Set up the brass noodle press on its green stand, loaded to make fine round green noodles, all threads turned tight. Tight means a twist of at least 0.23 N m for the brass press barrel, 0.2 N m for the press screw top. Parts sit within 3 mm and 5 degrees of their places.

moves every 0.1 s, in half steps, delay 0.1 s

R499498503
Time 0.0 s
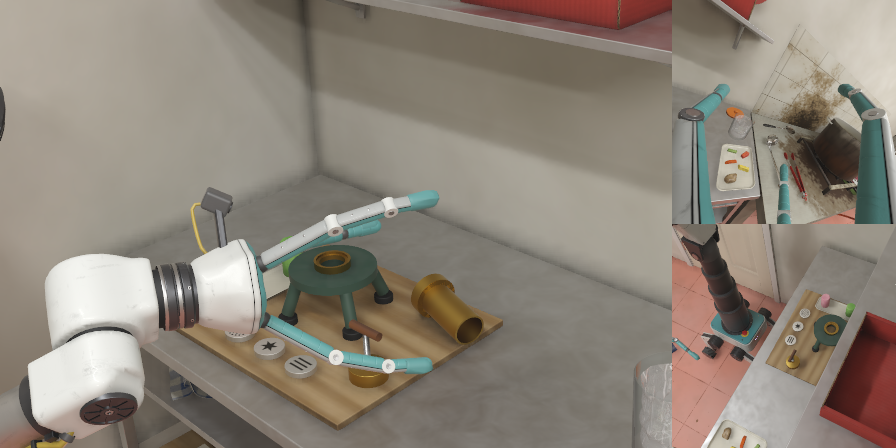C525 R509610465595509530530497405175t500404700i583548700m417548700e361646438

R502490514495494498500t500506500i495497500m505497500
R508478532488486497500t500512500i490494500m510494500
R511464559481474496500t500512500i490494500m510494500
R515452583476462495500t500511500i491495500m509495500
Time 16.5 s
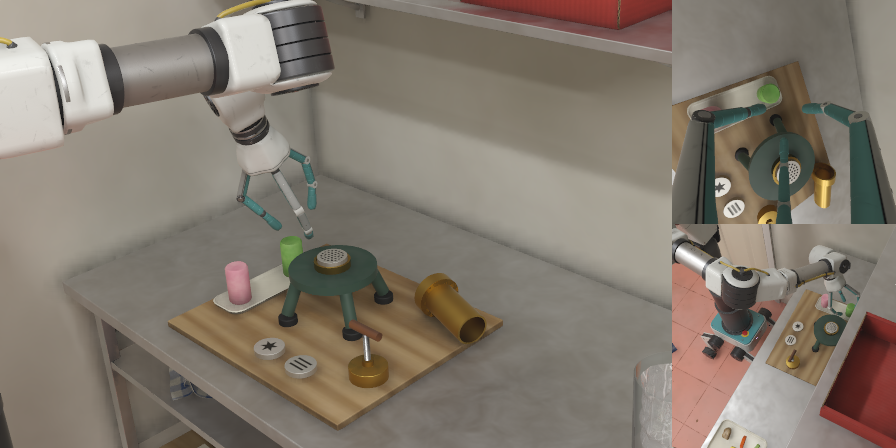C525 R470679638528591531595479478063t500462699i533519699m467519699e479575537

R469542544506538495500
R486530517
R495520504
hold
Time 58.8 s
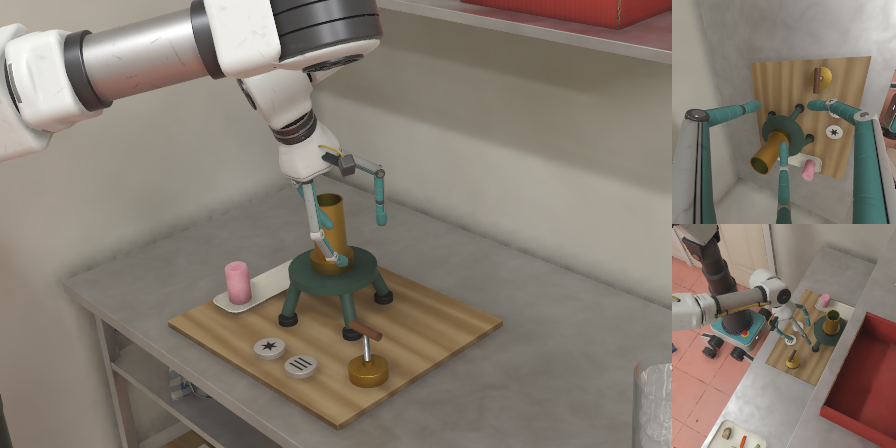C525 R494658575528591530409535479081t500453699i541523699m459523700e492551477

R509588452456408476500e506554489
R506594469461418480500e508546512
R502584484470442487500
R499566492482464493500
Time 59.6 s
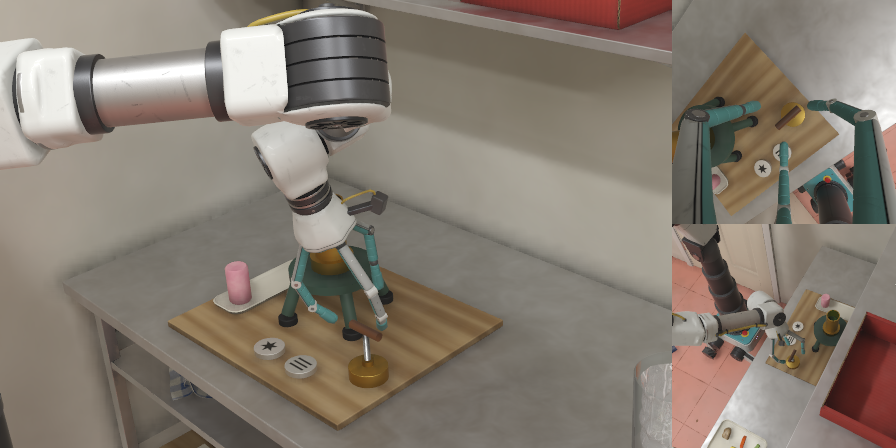C525 R497680564527594521452532418081t500453699i541523699m459523700e493563476

hold
hold
R499512503497500503500t500502500i497498500m503498499e501518497
R502526504491500510500t500507499i491495499m509495498e502534505
R503542503486500517500t500502500i497499500m503499499e505540515
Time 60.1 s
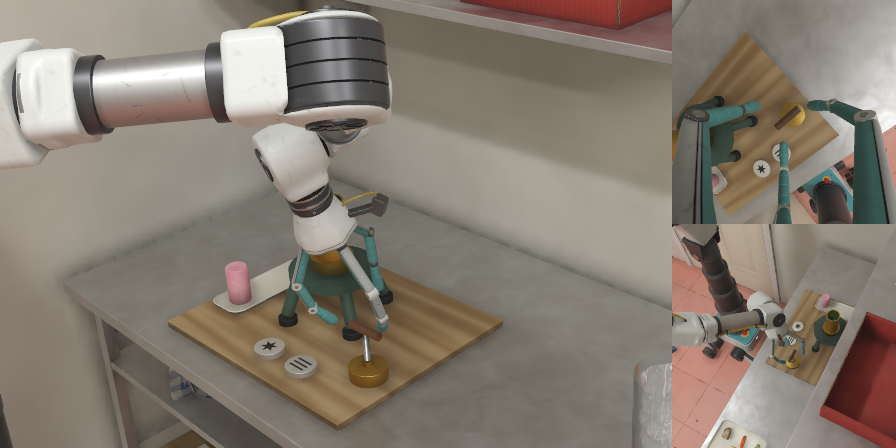C525 R497681564527594521452532418080t500453699i540523699m460523700e493564476

R506552504481500526500i502501501m498501501
R504556505477500532500i504502501
R505560506474500536500
R503558507474500536500
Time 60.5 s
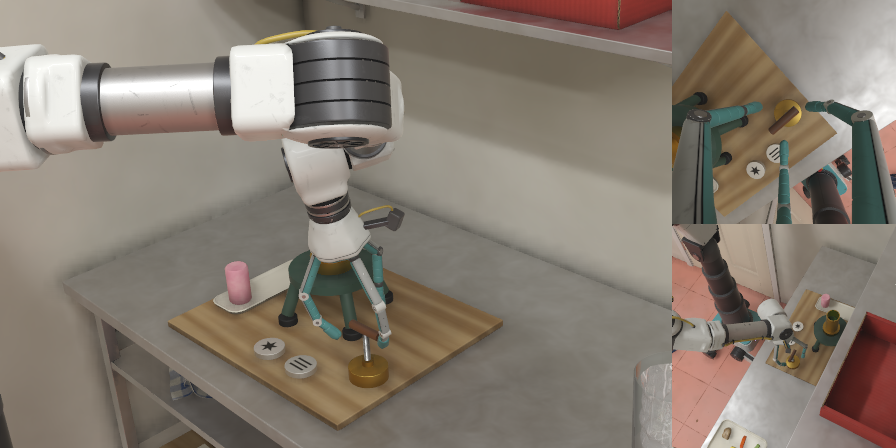C525 R497689564515598511449517416076t500456699i538522700m462522700e494570480

R503556507477500532500
R501554506483500525500
R499550503488500516500
R498544501
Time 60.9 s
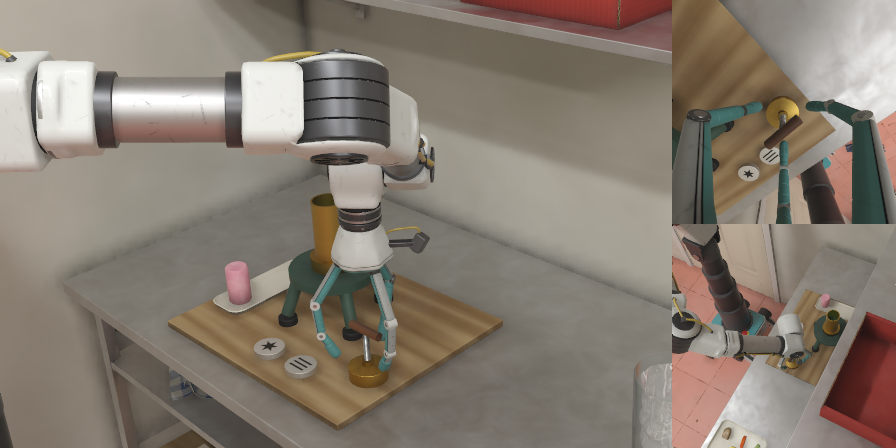C525 R497699564497600498448496415076t500456699i539522700m461522700e494579490

R498534501
R496522502
hold
hold
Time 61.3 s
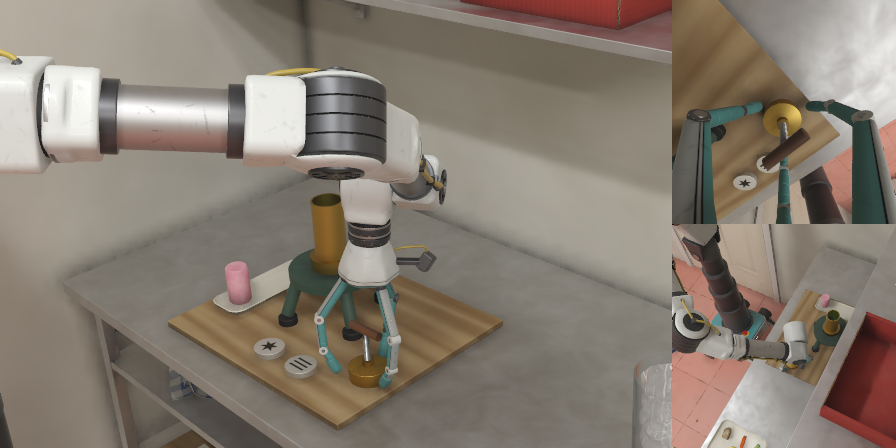C525 R497705564493600495448492415076t500456699i539522700m461522700e493583494

hold
R497498499
hold
Rt500505501i495498500m505497500
hold
Rt500505500i495497500
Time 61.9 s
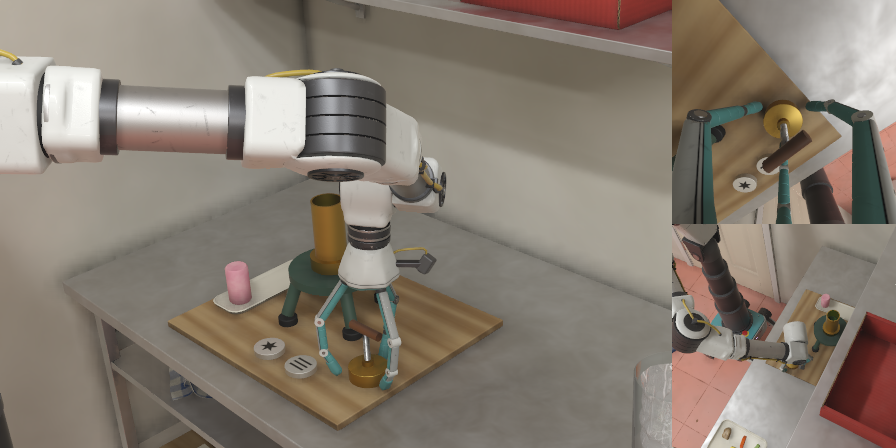C525 R497706564493600495448492415074t500457699i538522700m462522700e493584494

Rt500506500i496497500m505497500
Rt500506500i496497500m505497500
Rt500505500i495497500m505497500
Rt500500499i495497500m505497500
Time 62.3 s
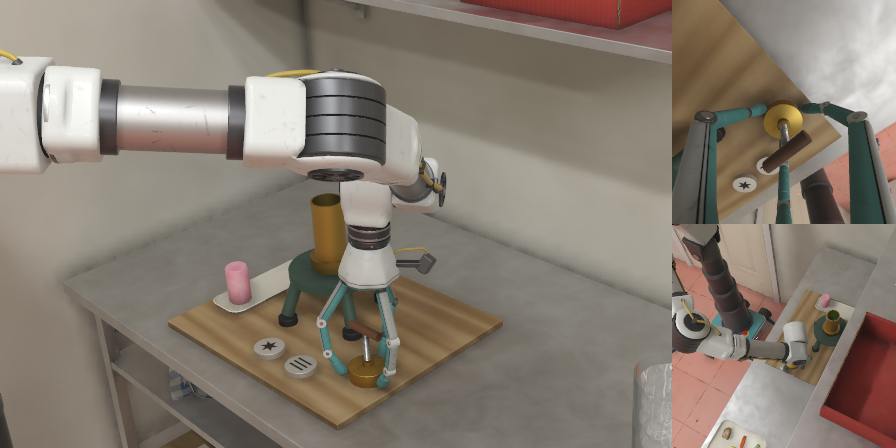C525 R497706564493600495448492415059t500464700i532518700m469518700e493584494

Ri495497500m501500500
Rt500507499i493496498m507496498
Rt500515498i487493496m514492496
Rt500519496i481490494m521488494
Rt500517496i481489494m521487494
R497486499
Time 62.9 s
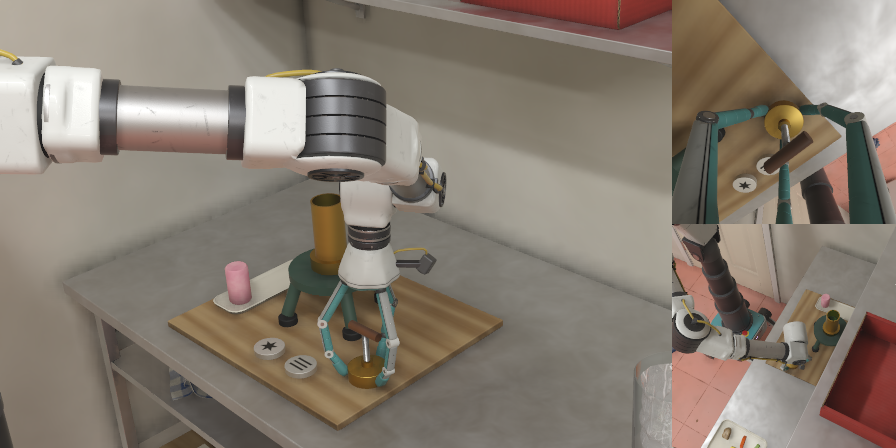C525 R497706564493600495448492415054t500467699i528517699m471518700e493584494

R497466499t500515497
R498436501502494499500
R496406500506482495500
R496386500514462487500e507432447
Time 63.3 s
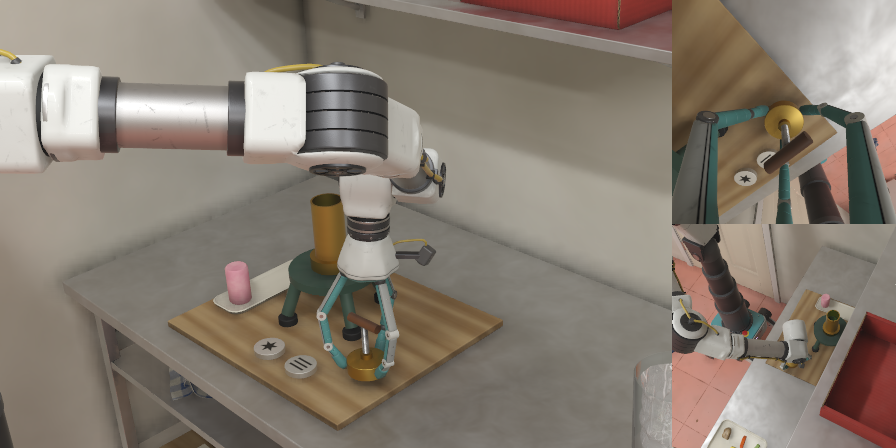C525 R497701564493600495449493414054t500467699i528517699m471518700e493582492

R491384495520438480500e504424426
R489392496525422472500
R487402495524412465500
R488408499522408462500
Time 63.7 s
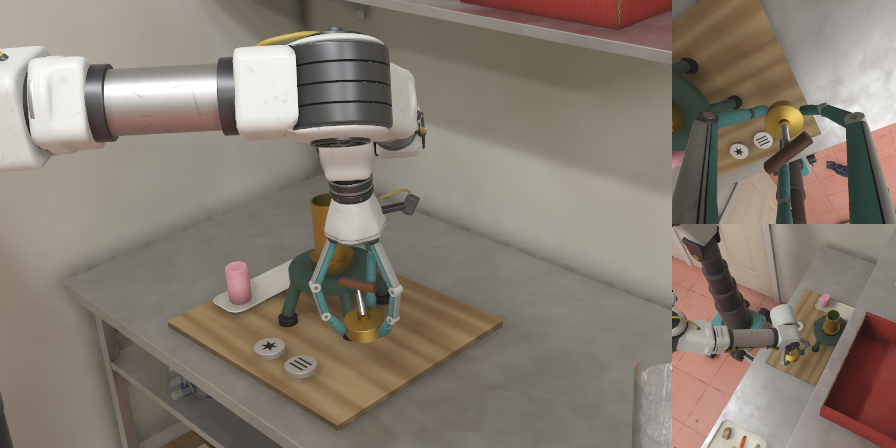C525 R497684564505600506480507402054t500467699i528517699m471518700e494570482

R489410500518408457500
R489410505513406455500e487454436
R487406510504402455500
R488402516495398454500
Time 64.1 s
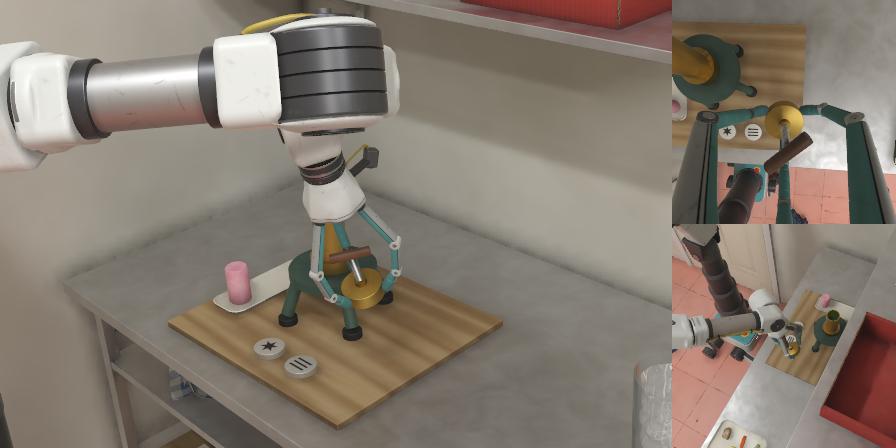C525 R497669565520595523533515407054t500467699i528517699m471518700e492563470

R486400524485394456500
R486400532477392458500e491444500
R485402544472390458500e492438517
R480410557469390459500i481489495m520486494e494438540
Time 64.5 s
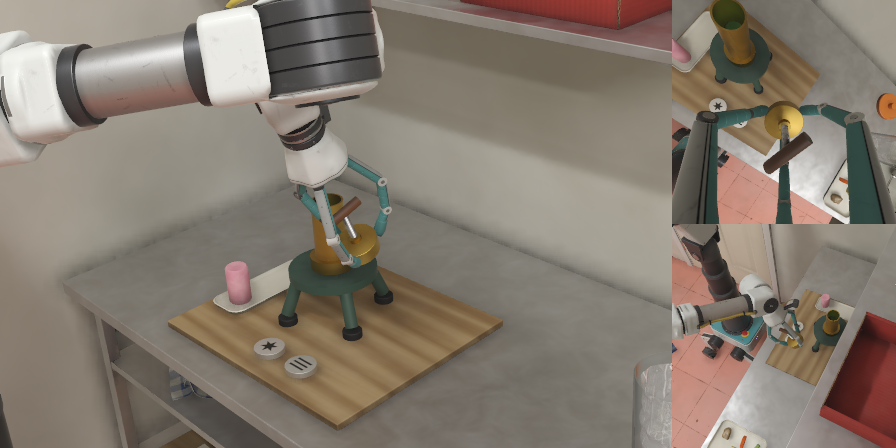C525 R496654569527591530580495441054t500467699i528517699m471518700e491554467

R478424573467390460500e495442563
R476444585463392466500e498452584
R476466594458392475500e498466604
R478484597456396485500e498484615
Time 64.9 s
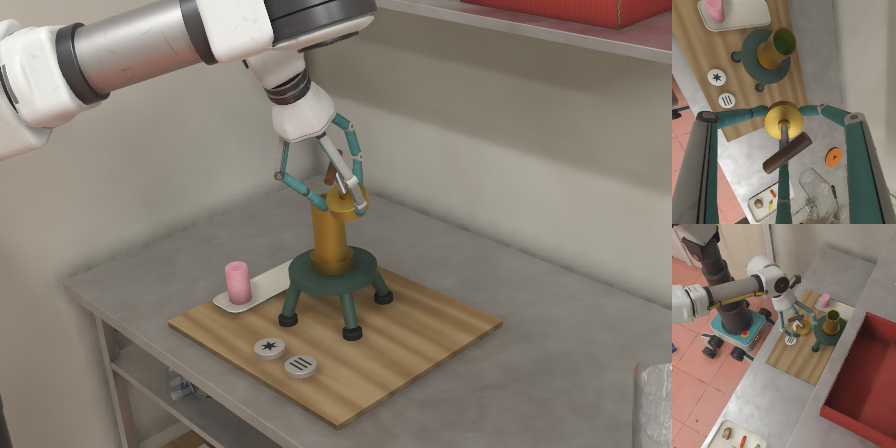C525 R493643580528591530596471499054t500467699i528517699m470517700e490544476

R478498597453398493500
R480506597454400501500
R480508597456398504500
R478516597462404508500
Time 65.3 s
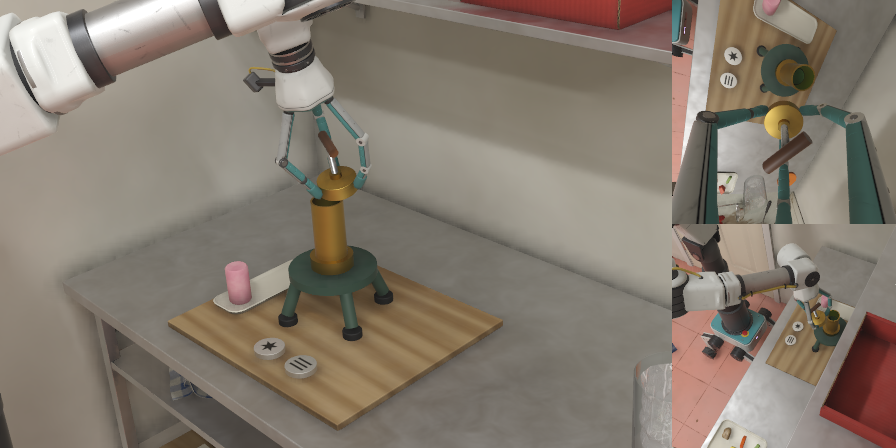C525 R490643595518597518578475557054t500467699i528517699m470517700e489542497

R475524601469414509500m521487494
R476534589477434508500
R481540561487458506500
R489536534
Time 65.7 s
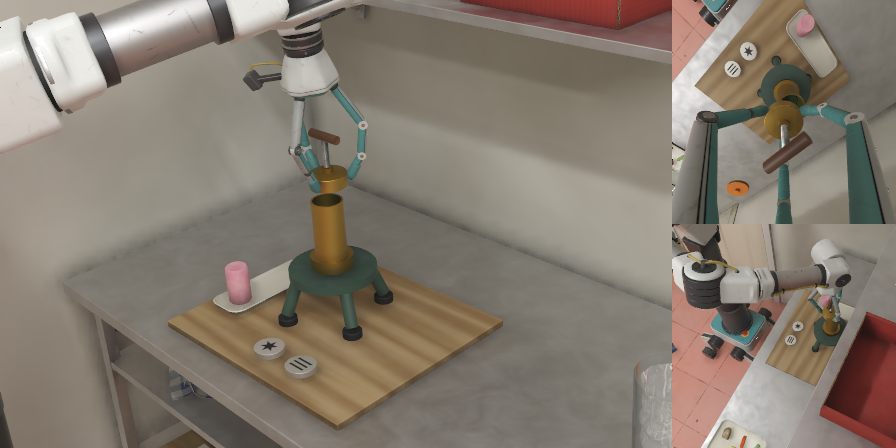C525 R486648610507600507546491588054t500467699i528517699m470517700e487550517

R494524511
R496512502
hold
hold
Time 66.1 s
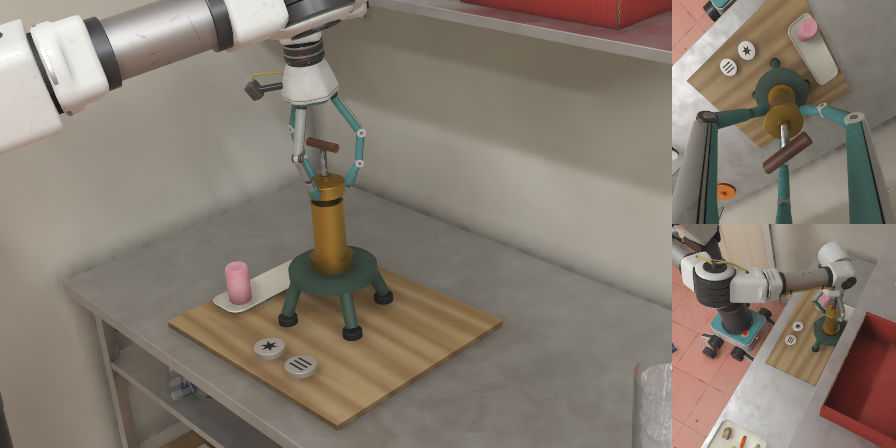C525 R485652612506600506541492591054t500467699i528517699m470517700e485554522

hold
hold
R496498502499500498500
R495502502
R495508502497500499500
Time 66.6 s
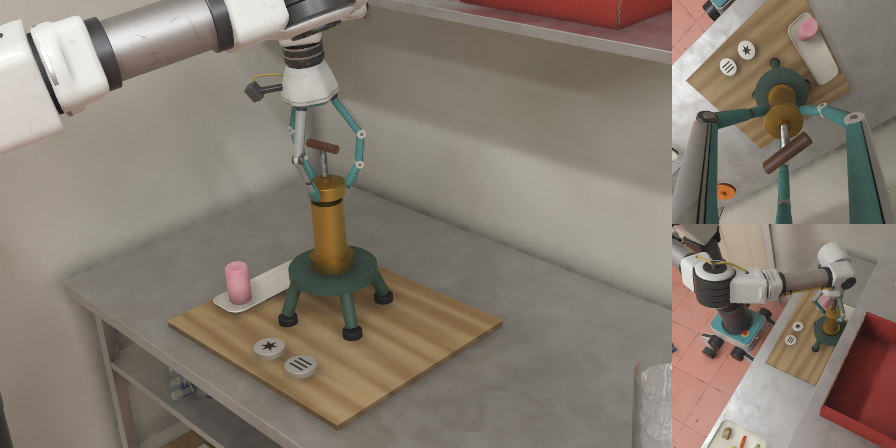C525 R485653612506600506541492591054t500467699i528517699m470517700e485554522

R495512502
R496514502
R496514502
R496510500
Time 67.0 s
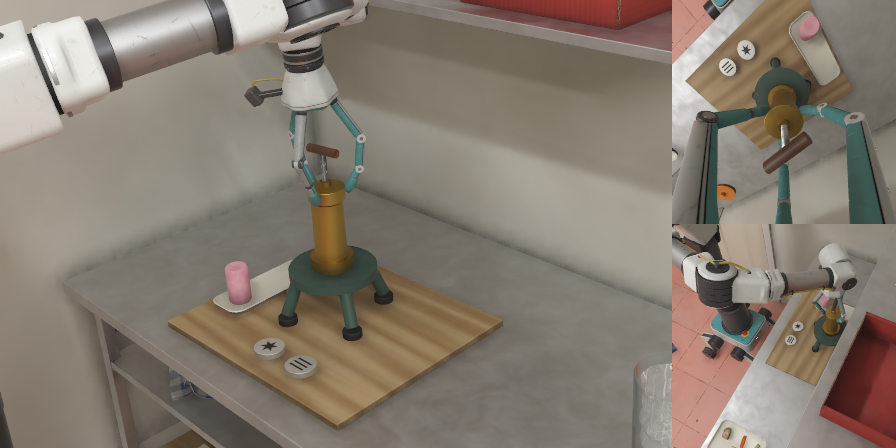C525 R485655612506600505541493591054t500467699i528517699m470517700e485556524

R496506500e498500505
R496502500e498498505
Re499500503
hold
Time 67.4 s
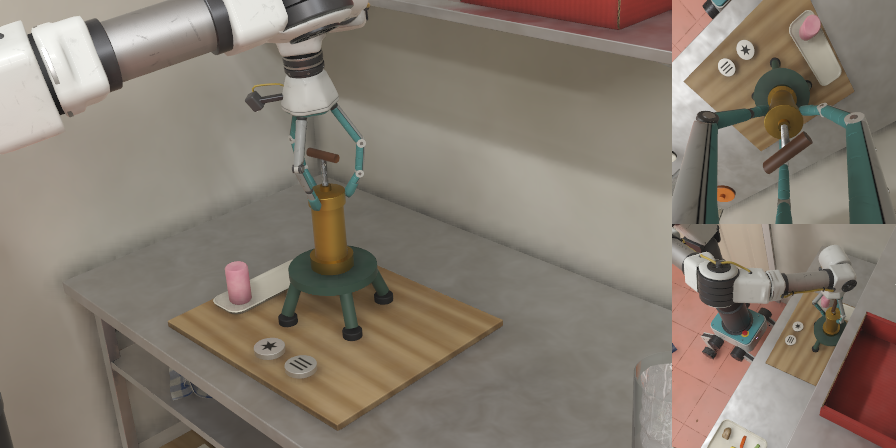C525 R485656612506600505541493591054t500467699i528517699m470517700e485556524

hold
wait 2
R496500502
R496502502t499514497i483489495m521488494
R496504502
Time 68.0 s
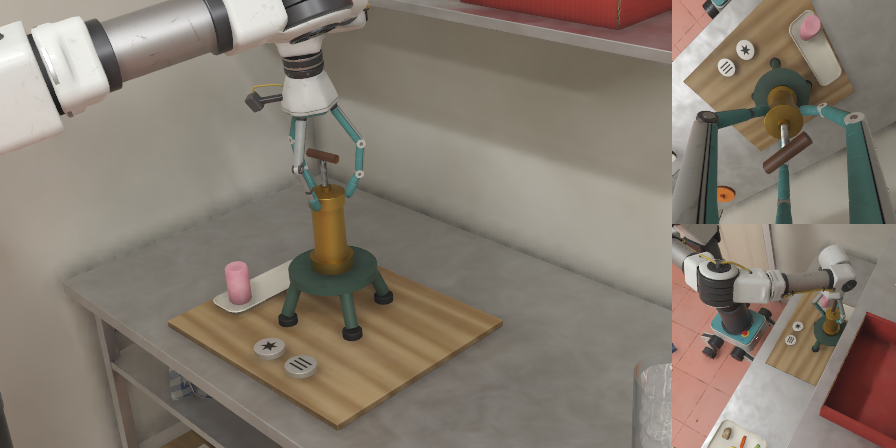C525 R485657613506600505541493591054t500467699i528517699m470517700e485556524

R497502499500506500500
R497502499503544501500
R498498501506588504500t499515497m521486493
R498496501509622505500
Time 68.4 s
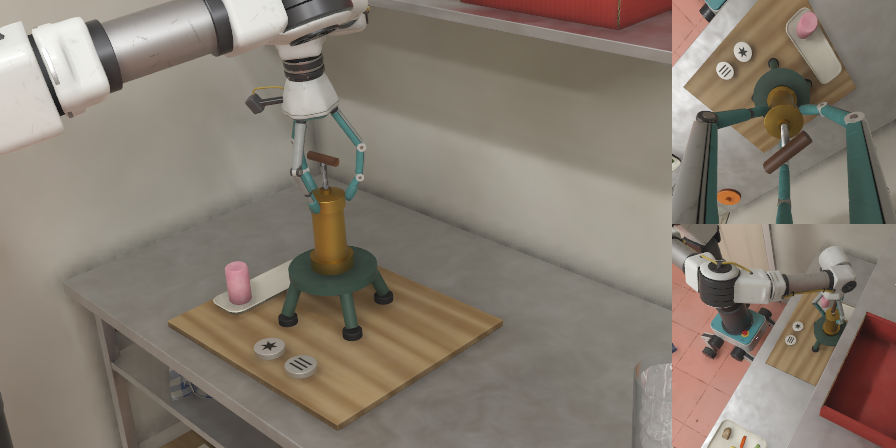C525 R485658612507600504551493586054t500467699i529516699m471518700e485556525

R500496500509638505500e496490506
R500496500510642507500t499515497i481490495
R500496500510644507500
R502496499511646506500e496488506
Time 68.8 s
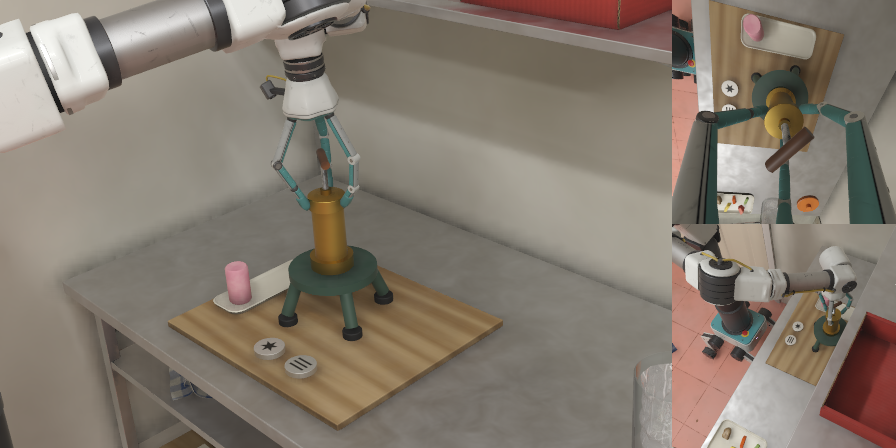C525 R485658612506600504595493529053t500467699i529515700m472517699e484555526

R502496499511646506500i479491494m519486494
R501496497511646506500
R501498497511646506500i479493495m518486495e496484502
R501498497511646506500
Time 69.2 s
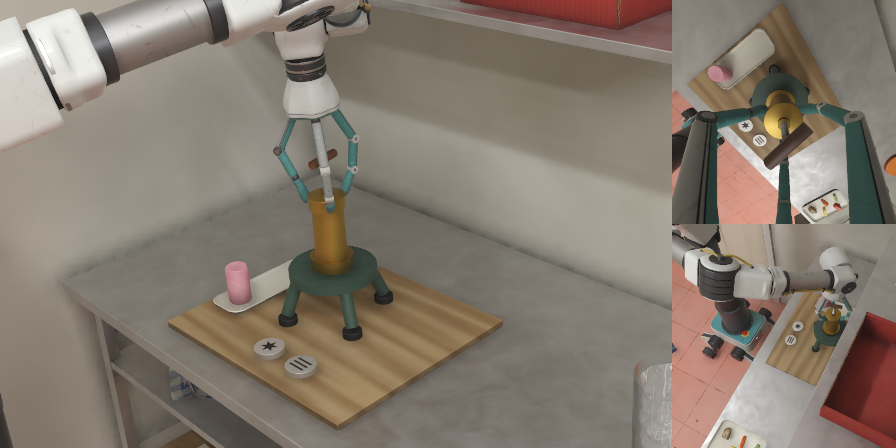C525 R485658612506600504588497452053t500466700i529515700m472516698e483553526

R500498496511646504500e501498497
R500498496511646504500
R499498494511646506500
R499498494511646506500
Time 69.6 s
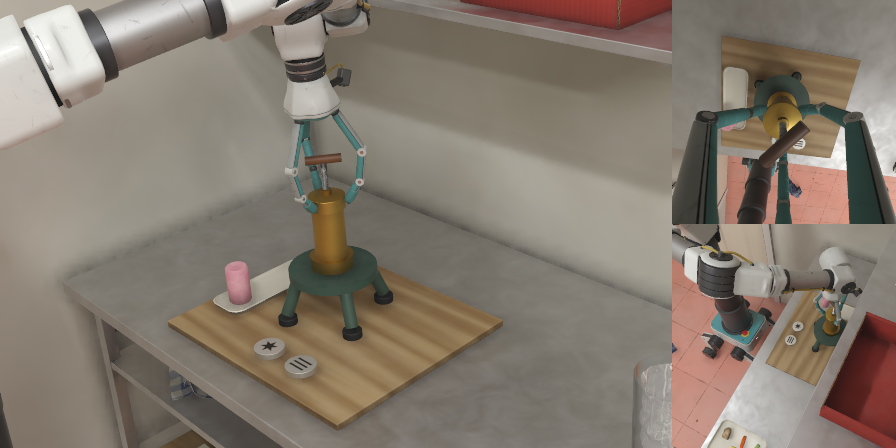C525 R486658612506600504527502404053t500465700i528515700m471515698e483551527

R498498495511646506500e505508496
R498498495511646504500
R496498495511646504500t499517496i483492495m521489495
R496498495511646504500e503504497
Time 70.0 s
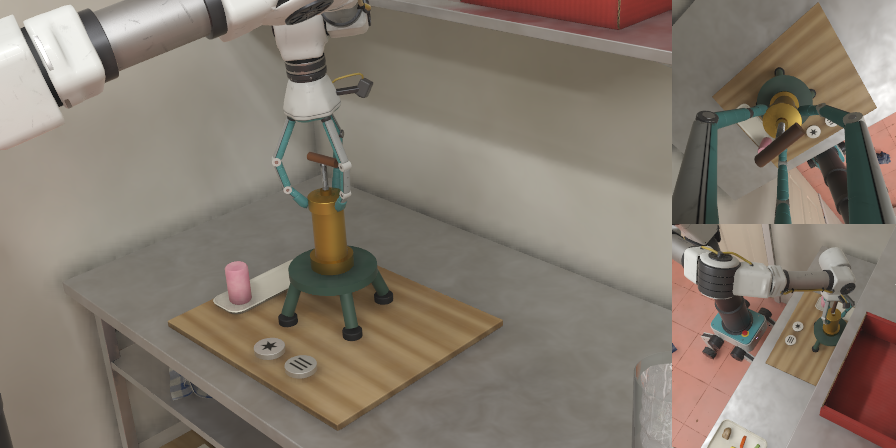C525 R485658612506600504449507414053t500465700i526515699m469515699e483551526

R494498496511646504500
R494500496509646505500
R494500496510646507500
R495500498510646507500e501506502
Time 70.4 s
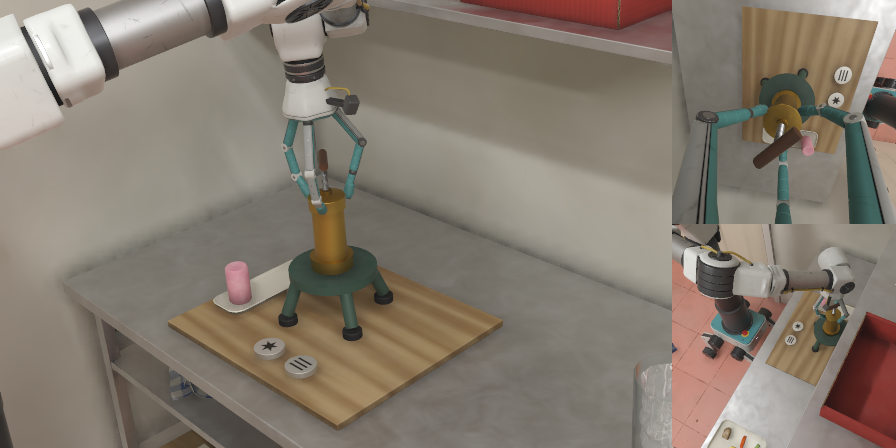C525 R485658612506600504403507477053t500466700i526516699m469516699e483550526

R495500498509646505500e503510497
R495500498509646505500
R494498501509646505500t499516497i485490496
R494498501511646504500
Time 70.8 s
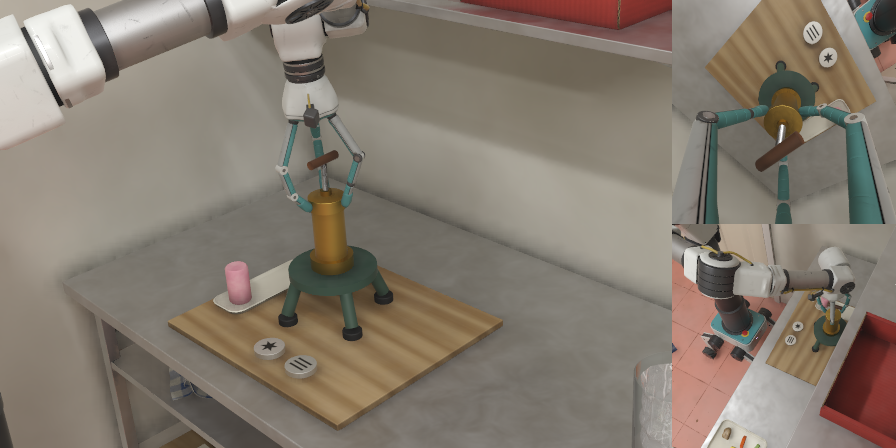C525 R485658612506600504416503554053t500467699i526517699m469517700e483551526

R495498502511638504500
R496498500508602503500
hold
hold
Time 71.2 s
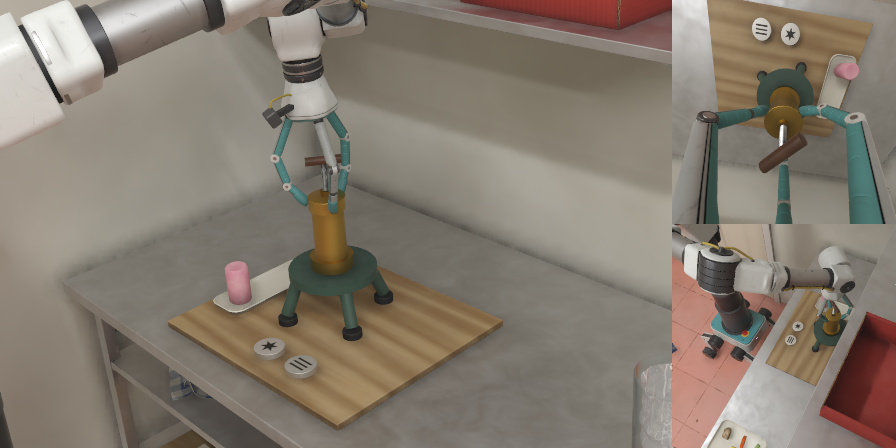C525 R485658612507600504469498595053t500468699i527517699m469518700e482549527

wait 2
Rt499514497i485490496
R497500499t499507498i492495498m511493497
R500500500500498500500t500500501i500500501m500500501
R502500499499490498500t500499500i501500500m499500500
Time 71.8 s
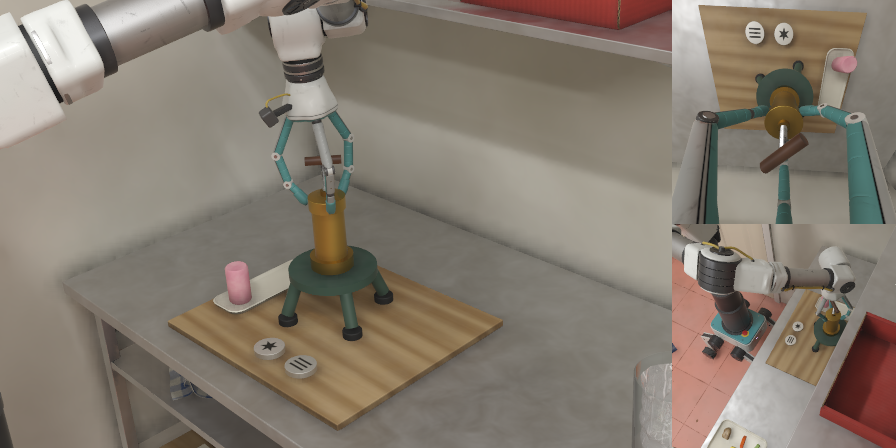C525 R485658612506600504474498597054t500468699i527517699m469518700e482548528

R500500500499476498500t500498500i501500500m499500500
R500498500498450496500t500498499i501500499m498501499
R498498501496414495500t500497500i501500500
R497496499493384494500t500495500i505502500m497502499e506514495
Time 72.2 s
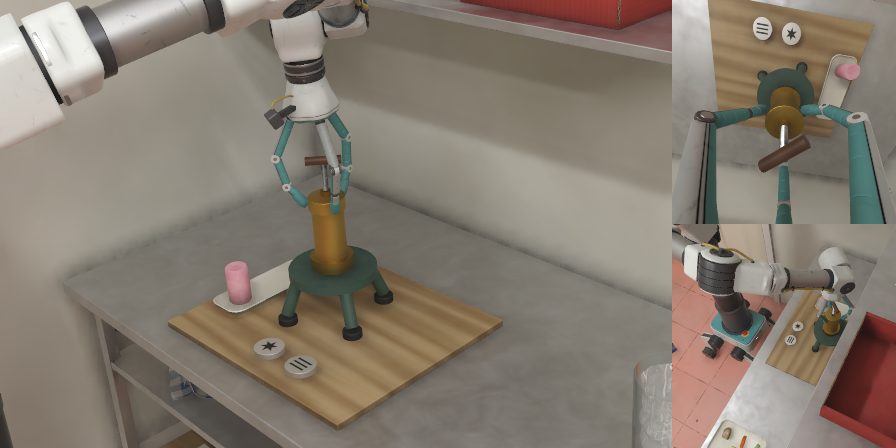C525 R485659612506600504459499591060t500465699i530519699m467519700e482549527

R497496499490366493500m499501500
R497498499490358493500
R496498500490356493500i501500500
R496498502490356493500
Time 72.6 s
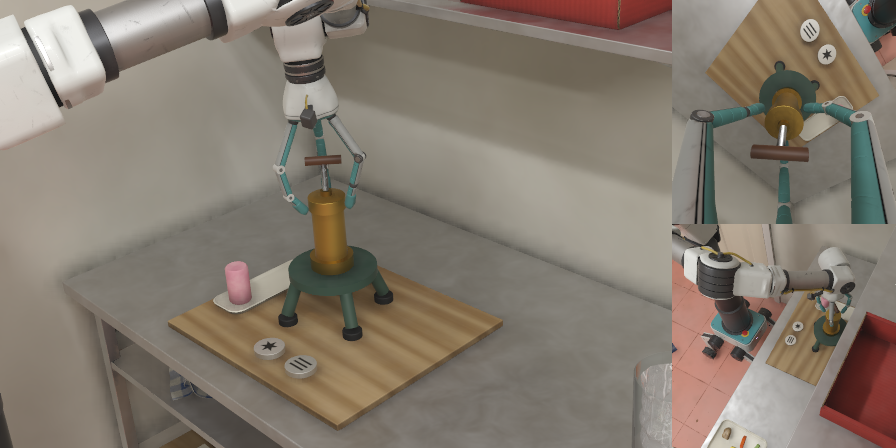C525 R485659612507600504409504541067t500461699i534520699m465521700e483551526

R496498502490356493500t500500501m500499500
R498498501490356493500
R497498499490354493500e506516493
R497498499490354493500
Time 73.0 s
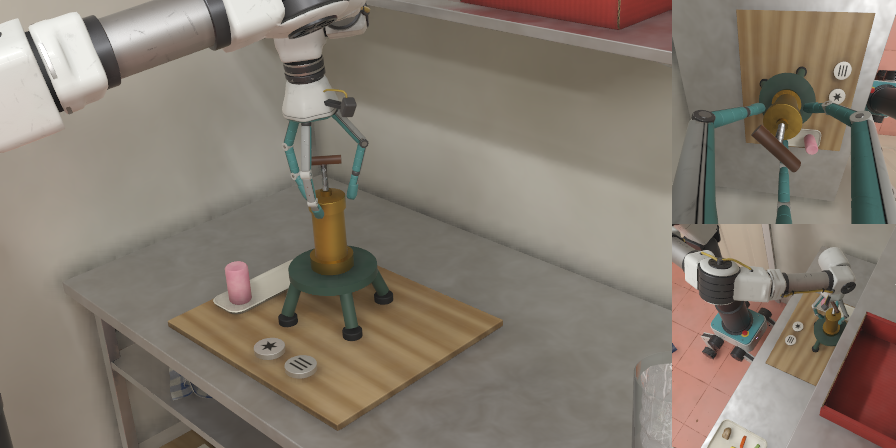C525 R485659612506600504407508464067t500460700i534520699m465520700e484555525

R497496499490354493500
R496498500490356493500
R496498502490356493500
R496498502490356493500
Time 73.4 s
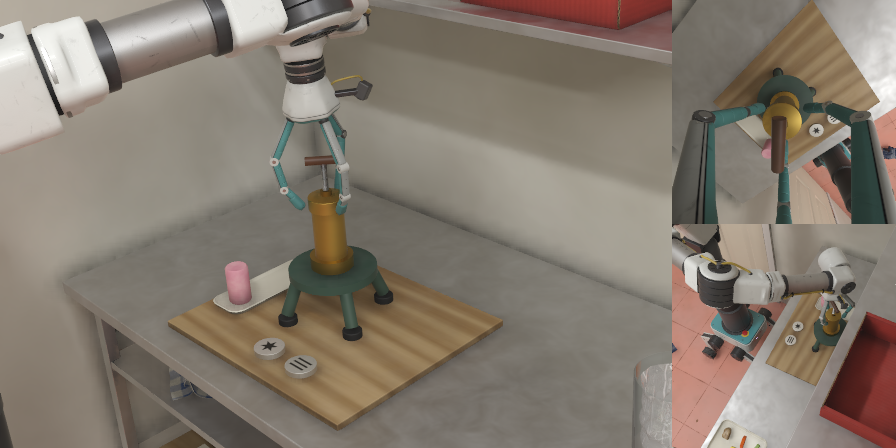C525 R485659612506600504461507408067t500461700i534520699m465520700e485557524

R498498501490356493500e503512497
R498496501490354493500
R497498499490354493500
R496498500490354493500
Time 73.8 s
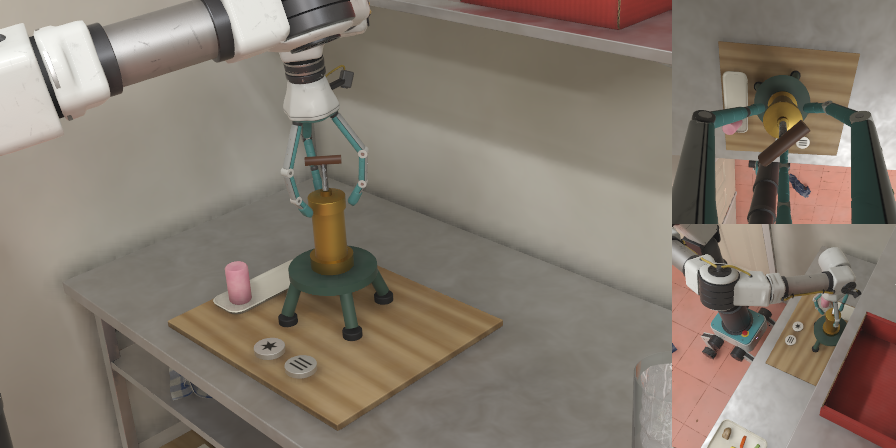C525 R485658612507600504538501408067t500461700i534520699m465520700e485558524

R496498500490356493500
R498498501490356493500e502510499
R497498499490356493500
R498496501490356493500
